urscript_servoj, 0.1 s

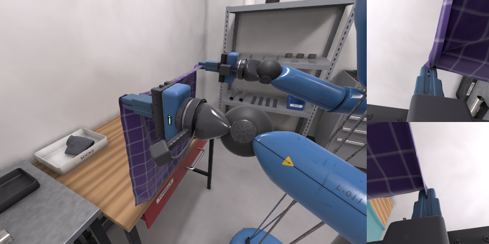R joints -11 -30 141 -30 -21 -62, 458 -184 1232, 100 1 4, -4 0 100, 2. L joints -11 -31 141 -32 -21 -60, 457 187 1231, 100 0 4, 4 0 -100, 2. Torso joints 815. Base. Camera 212 407 1361, 43 -75 -50, -88 -48 -4
servoj([-0.1894, -0.5293, 2.4585, -0.5307, -0.3700, -1.0759]) # right
rq_move(250) # right
servoj([-0.1891, -0.5356, 2.4586, -0.5670, -0.3669, -1.0400]) # left
rq_move(250) # left
set_torso([0.815])
set_base([0.000, 0.000, 0.0000])

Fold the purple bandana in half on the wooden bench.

servoj([-0.1873, -0.5241, 2.4643, -0.5127, -0.3785, -1.0939]) # right
rq_move(255) # right
servoj([-0.1899, -0.5300, 2.4644, -0.5543, -0.3770, -1.0541]) # left
rq_move(255) # left
set_torso([0.806])
